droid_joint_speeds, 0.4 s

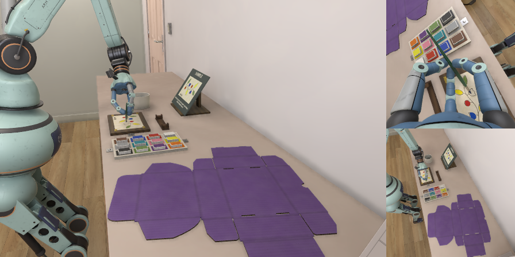R joints -20 25 132 -58 52 -46, 318 -44 91, 0 -68 -73, -48 65 -60, 10, tips 0 -13 146, 10 6 145, -11 7 146. Torso joints 278. Base. Camera 237 -1127 418, 28 89 -35, 96 -30 0

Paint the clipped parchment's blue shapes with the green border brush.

[0.00, 0.02, 0.00, -0.02, -0.01, 0.02, 1.00, 0.000, 0.000, 0.000, 0.000, 0.000, 0.000, 0.000, 0.000, 0.000, 0.000, 0.000, 0.000, 0.000]
